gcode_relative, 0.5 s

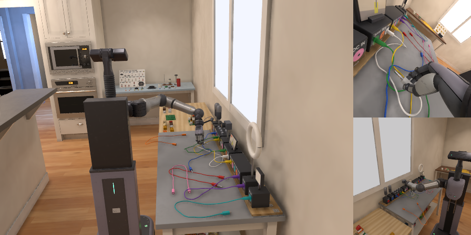R 75 -566 869, -6 -17 -98, -94 35 0, 8, tips 13 30 105, 19 51 106, 3 50 105, -10 45 102. Base. Camera -1661 -332 1582, 96 -4 -29, -5 -100 -4

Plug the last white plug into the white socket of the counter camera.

G91 G1 X8.9 Y-20.3 Z1.4 A-0.2 B-0.1 C13.6 S0.0
